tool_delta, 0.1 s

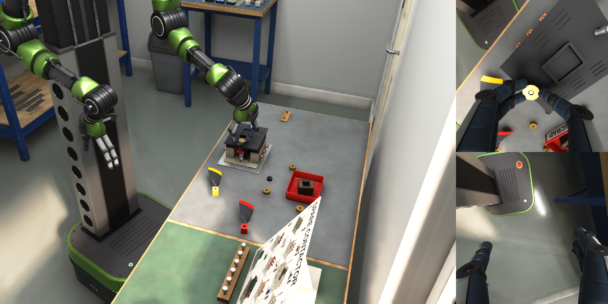R -408 844 1145, 2 100 -4, 77 -4 -64, 126, tips 0 -75 146, 12 74 147, -12 74 147. L 70 872 1292, -7 100 -1, 93 6 37, 16, tips 0 18 144, 12 -15 146, -12 -15 146. Base. Camera 1732, 1 58 81, 100 -2 0

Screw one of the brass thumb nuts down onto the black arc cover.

R500500500i500500500m500500500 L498500500498502567486t500486495i500511496m500511496 B500500500
